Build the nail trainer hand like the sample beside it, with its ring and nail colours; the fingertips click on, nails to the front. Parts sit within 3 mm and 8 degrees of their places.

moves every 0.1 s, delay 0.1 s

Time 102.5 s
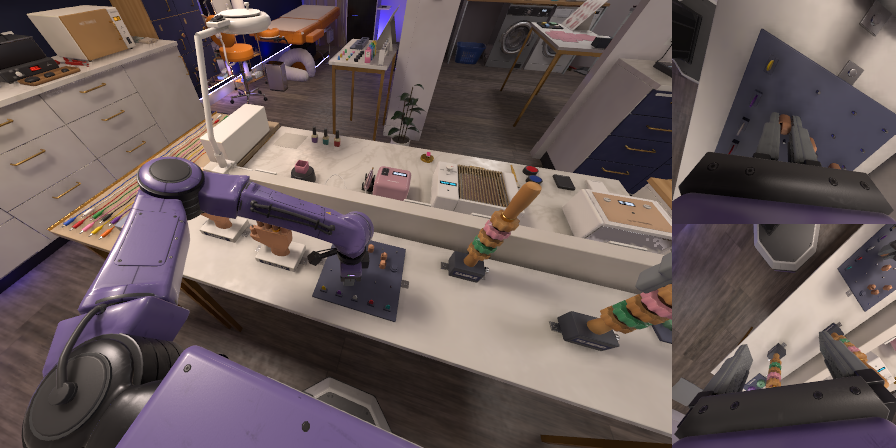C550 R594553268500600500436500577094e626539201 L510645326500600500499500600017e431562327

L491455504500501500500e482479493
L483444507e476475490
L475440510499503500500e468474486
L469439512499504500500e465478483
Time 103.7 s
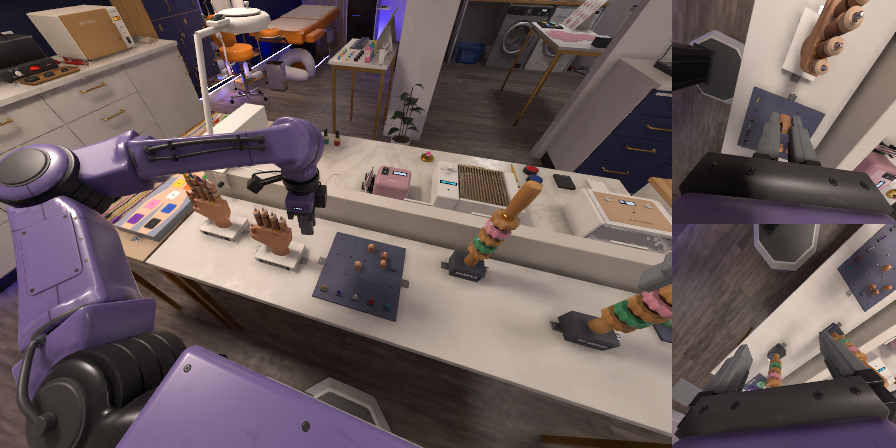C550 R594553268500600500436500577094e626538201 L483599337501600500511500599017e403548312

L443466524500507500500
L440474525500506500500
L438488526500506501500
L438503526500506501500
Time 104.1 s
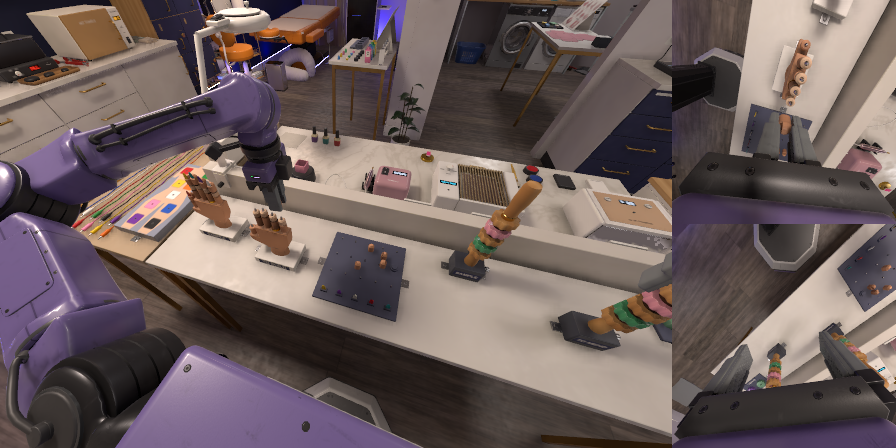C550 R594553268500600500436500577094e626538201 L466587344501600500519499598017e394549304

L445524523500506501500
L454542519500506501500
L467557514500506501500
L478563509500505501500
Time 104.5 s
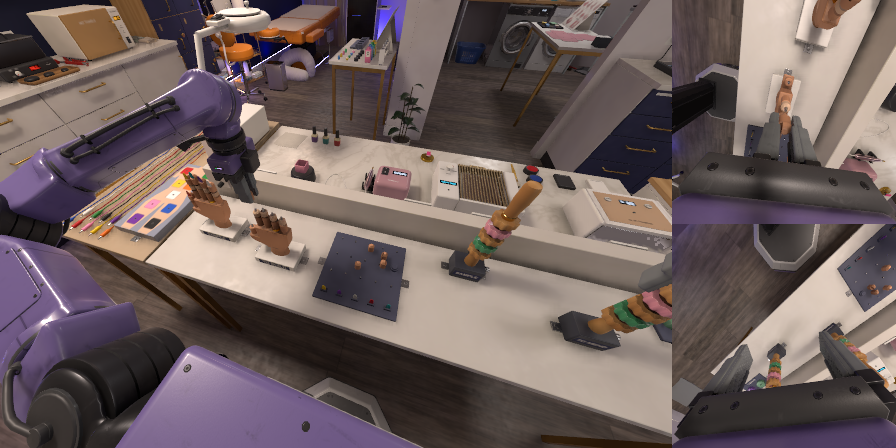C550 R594553268500600500436500577094e626538201 L449591352501600500525500597017e387556298

L487559505
L493550502500502500500
L497533501
hold
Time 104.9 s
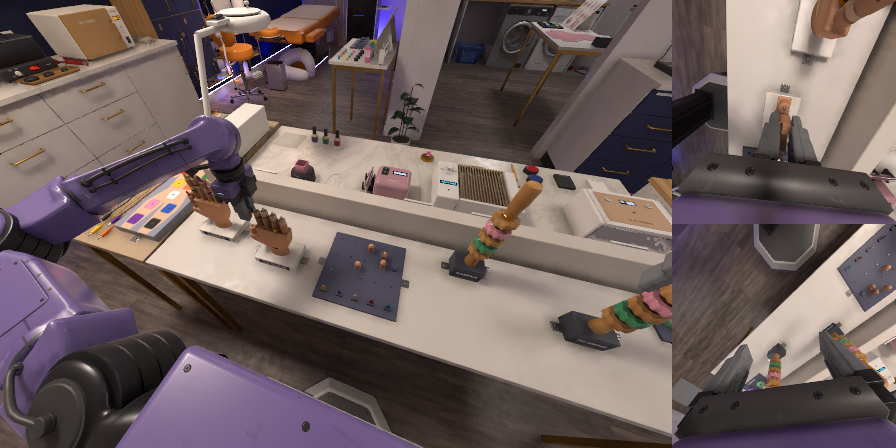C550 R594553268500600500436500577094e626538201 L443610354500600500530500596017e384562295

hold
hold
hold
L501501499
L501502499
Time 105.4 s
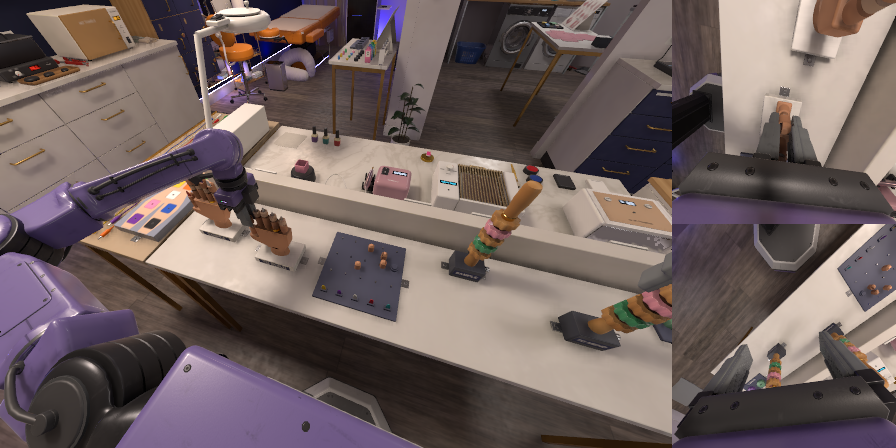C550 R594553268500600500436500577094e626538201 L443614354500600500530500595017e383563295

L501504499
L500506500
L500507500
L500507500
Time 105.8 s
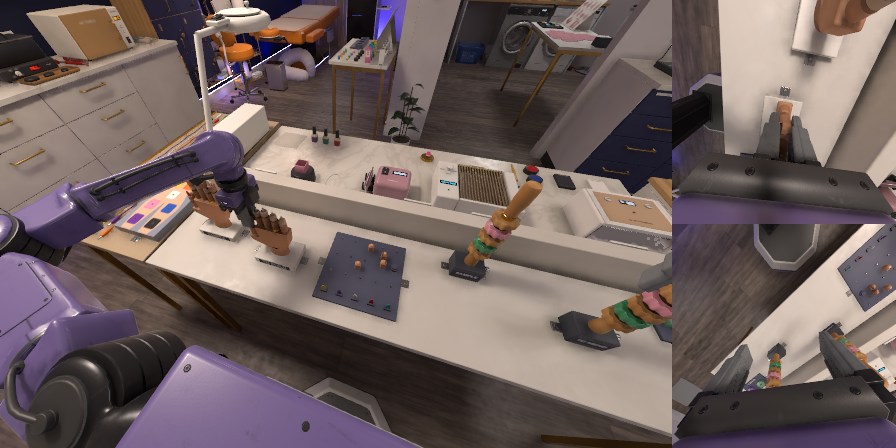C550 R594553268500600500436500577094e626538201 L443615354500600500530500595017e383563295

L500506500
hold
hold
hold
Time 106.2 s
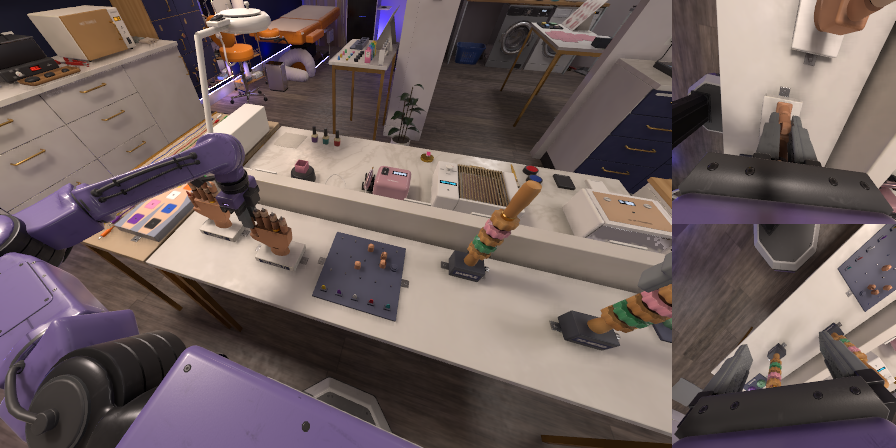C550 R594553268500600500436500577094e626538202 L443616354500600500530500595017e383564295

L500507500
L500508500
L500510500
L500512500
L500513500
L500514500
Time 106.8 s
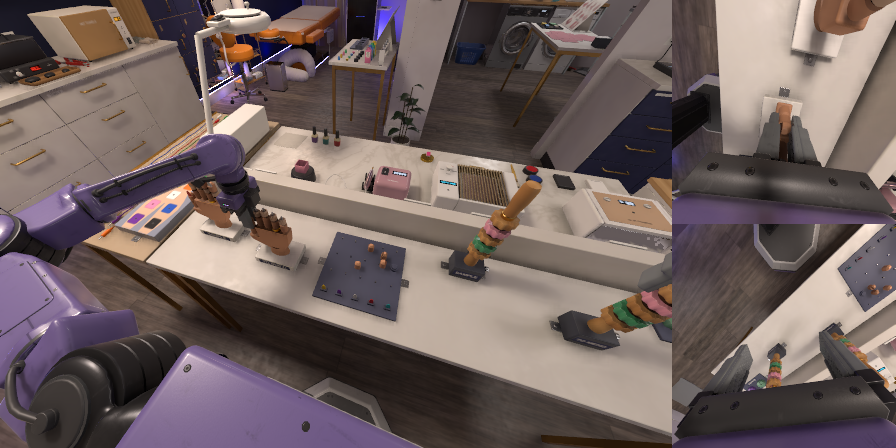C550 R594553268500600500436500577094e626538202 L443617355500600501530499595017e383564295

hold
hold
L500504500
L500499500
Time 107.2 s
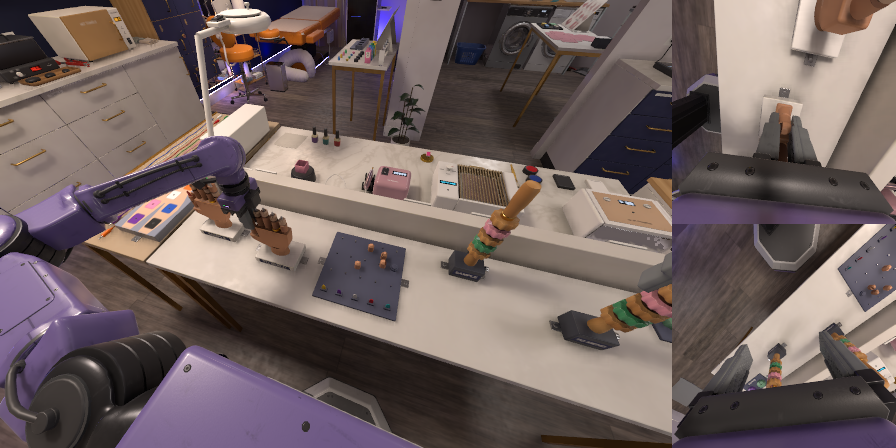C550 R594553268500600500436500577094e626538202 L443618355500600501530499595017e383564296

L500498500
hold
hold
hold
hold
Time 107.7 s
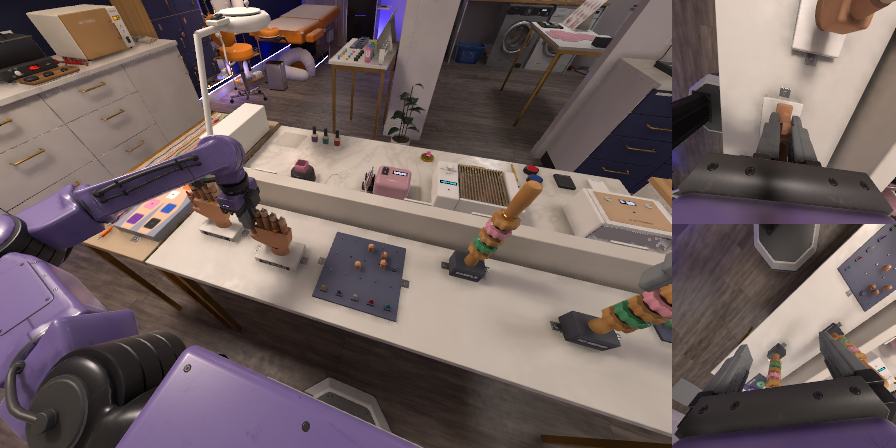C550 R594553268500600500436500577094e626538201 L443618354500600500530500595017e384564295

L500500500
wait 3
L500500500500500500510
hold
hold
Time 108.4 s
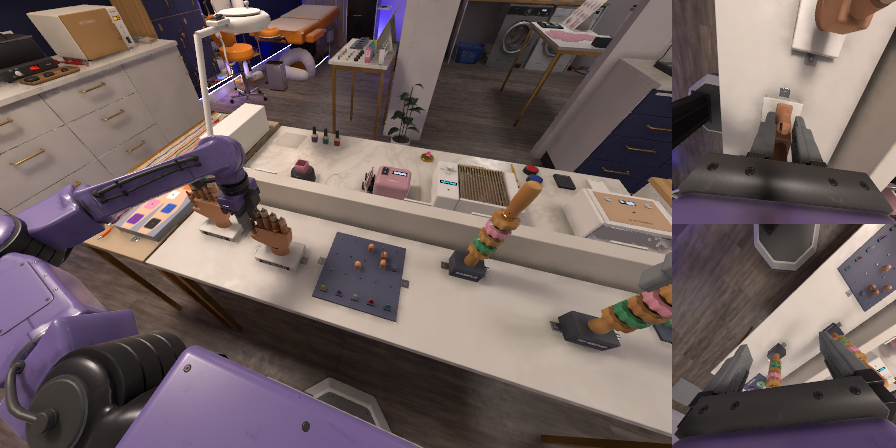C550 R594553268500600500436500577094e626538201 L443618354500600500530500595027e383564295

hold
L500499500
L500490499
L499478497
L495474485
L490478468
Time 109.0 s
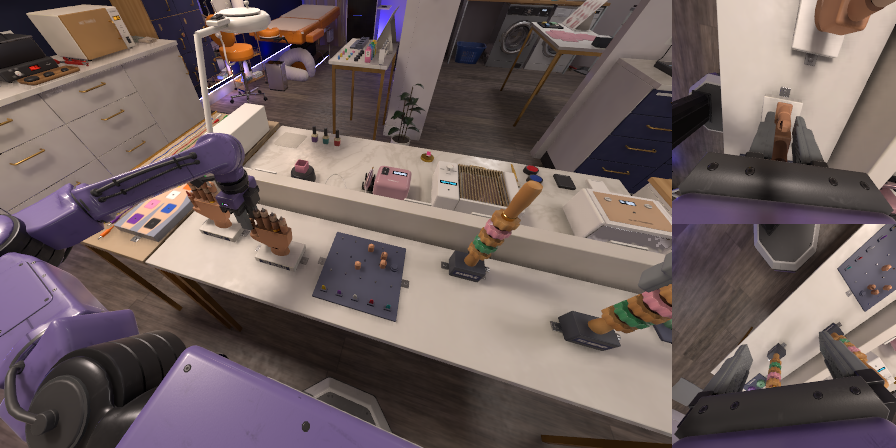C550 R594553268500600500436500577094e626538201 L443615354500600500530500595027e383563294

L494486450
L503494438
L522501436
L539506441500500501486
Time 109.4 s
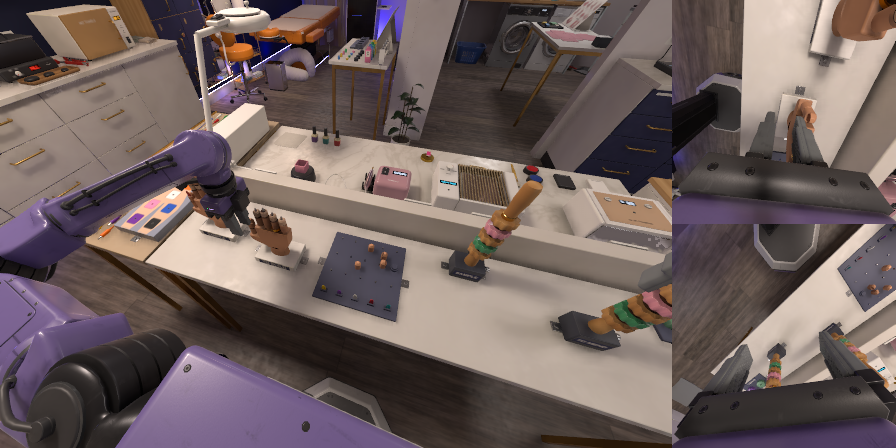C550 R594553268500600500436500577094e626538201 L441610342501600500530499595027e379568286

L553511450
L562514457
L567517464
L569518469
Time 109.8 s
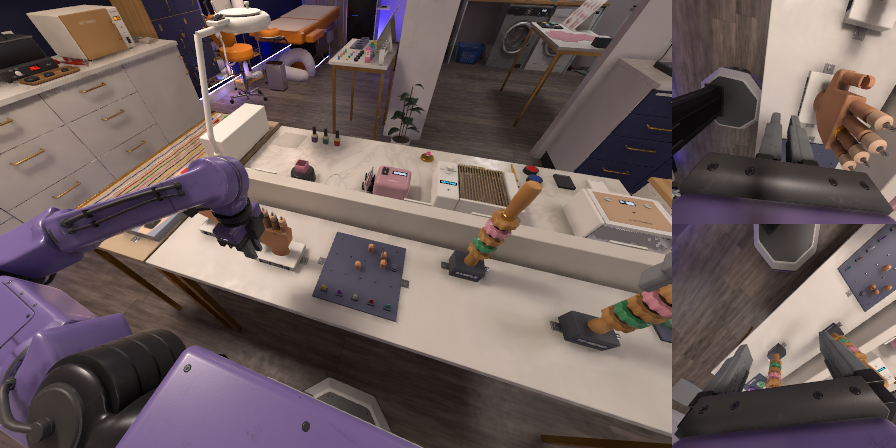C550 R594553268500600500436500577094e626538201 L455612325499600501530499595013e380566289

L571520474e550467559
L573520477
L575521480
L575522483
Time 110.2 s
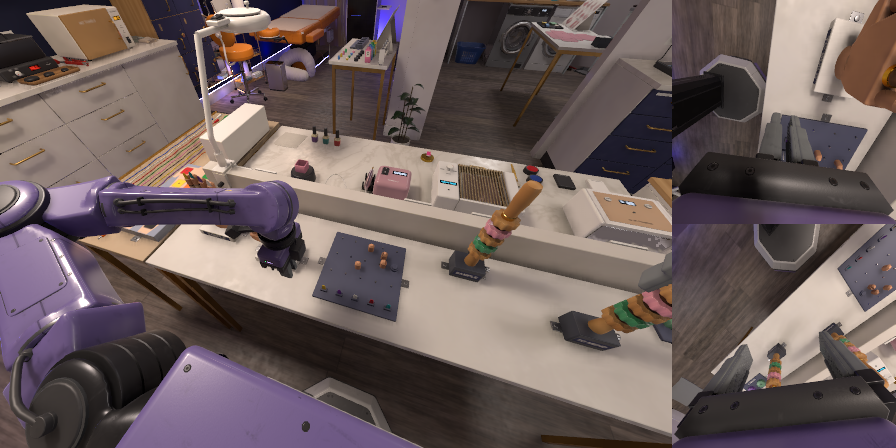C550 R594553268500600500436500577094e626538201 L476618316499600501530500595013e394555306

L575523485e581489544
L575524486e582498537
L575525487e583504529
L574526489e582508521
